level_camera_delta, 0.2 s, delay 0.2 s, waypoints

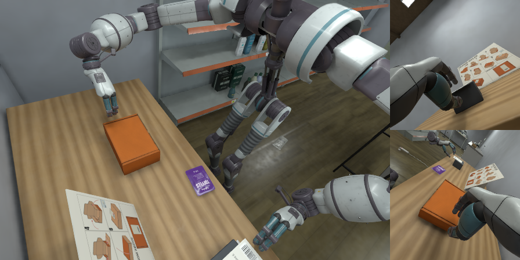R -282 634 674, -1 100 1, 53 1 -85, 42, tips 21 27 154, 30 90 155, 6 89 154. L 316 702 188, -68 50 -54, 40 86 31, 40, tips 21 -28 153, 30 -88 155, 5 -88 154. Base. Camera 1562, 10 73 68, 99 -14 0

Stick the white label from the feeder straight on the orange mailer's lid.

R500501499500500500499t500500500i500500500m500500500 L480502482500501500491t500495500i500505500m500504500 B500500500
